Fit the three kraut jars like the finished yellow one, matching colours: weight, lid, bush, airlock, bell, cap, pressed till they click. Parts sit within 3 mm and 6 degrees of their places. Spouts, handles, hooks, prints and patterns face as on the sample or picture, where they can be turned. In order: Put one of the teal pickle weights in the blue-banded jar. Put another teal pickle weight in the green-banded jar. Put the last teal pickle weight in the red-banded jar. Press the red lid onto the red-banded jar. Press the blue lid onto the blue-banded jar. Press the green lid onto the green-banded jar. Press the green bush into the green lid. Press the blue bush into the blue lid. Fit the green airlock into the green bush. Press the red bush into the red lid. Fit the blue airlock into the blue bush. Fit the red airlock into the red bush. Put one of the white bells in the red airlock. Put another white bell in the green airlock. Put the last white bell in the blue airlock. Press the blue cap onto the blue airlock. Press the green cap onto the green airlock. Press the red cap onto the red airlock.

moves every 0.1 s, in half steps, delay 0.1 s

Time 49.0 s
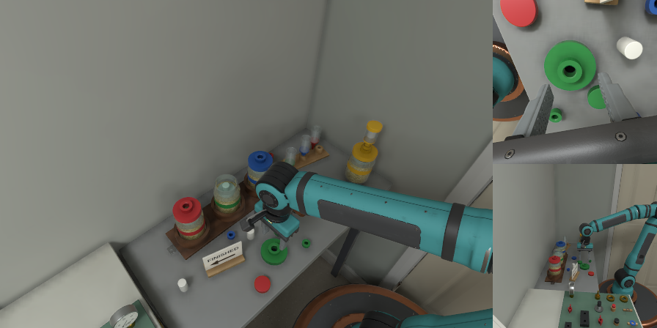C548 R516691352500600500431500572054

hold
hold
hold
R503506499
R503516499
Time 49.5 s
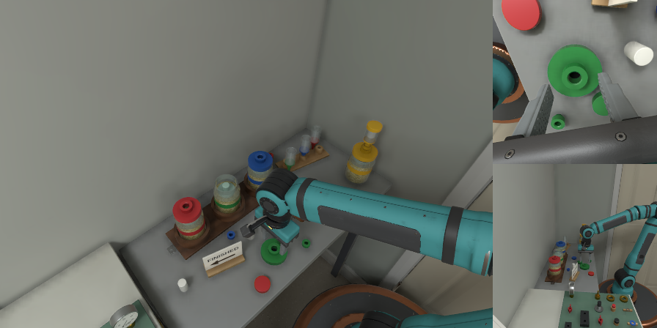C548 R515693351500600500431500572054

R503530499
R501538498
R501536498
R501526498
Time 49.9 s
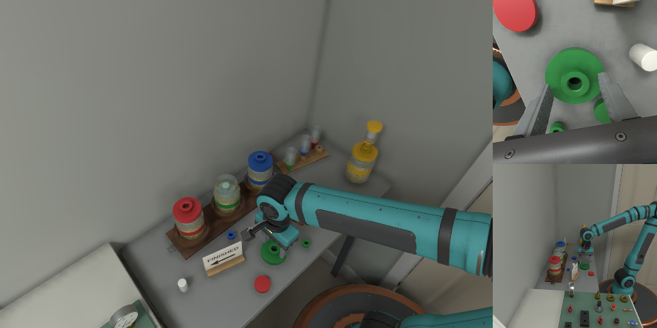C548 R516699351500600500431500572054

hold
R503504499
hold
R503498499500500500460
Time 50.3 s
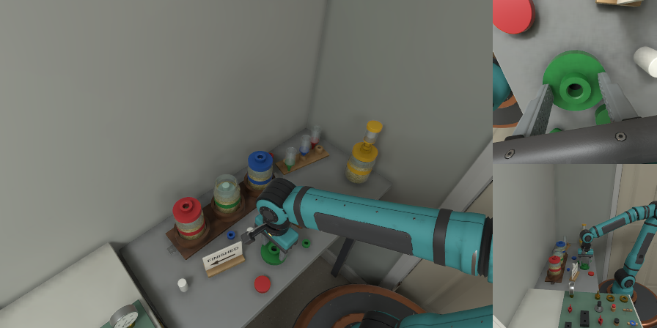C548 R516701351500600500431500572054

R501498498500500500460
R501498498500500500460
R500498500500500500490
R500498500500500500490
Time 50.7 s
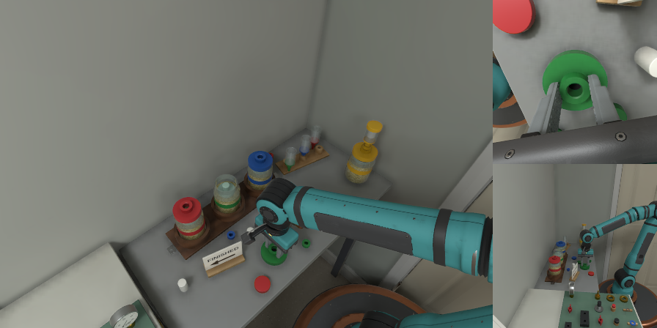C548 R516701351500600500431500572032

R500498500500500500490
hold
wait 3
R503482499
R500464500
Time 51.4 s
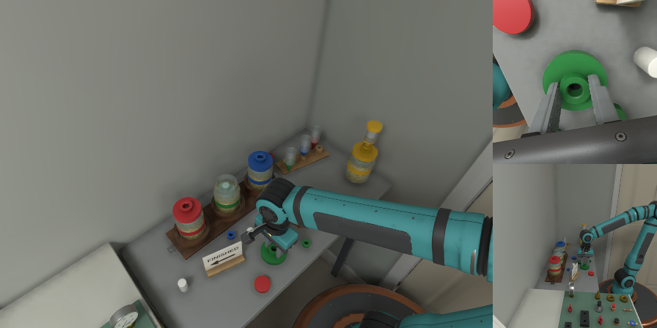C548 R516700351500600500431501572032

R496428505
R489402510
R478384525
R466382538
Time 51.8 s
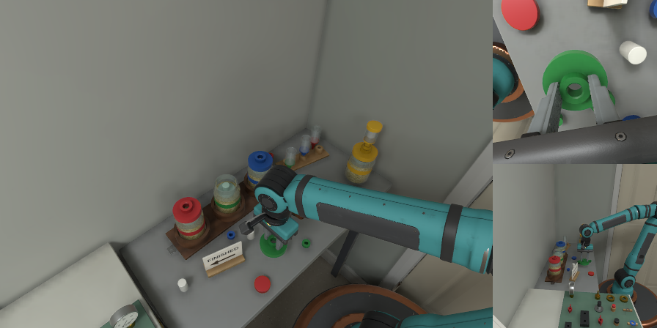C548 R514685353500600500431500572032

R450392554
R438404567
R428422580
R422438588
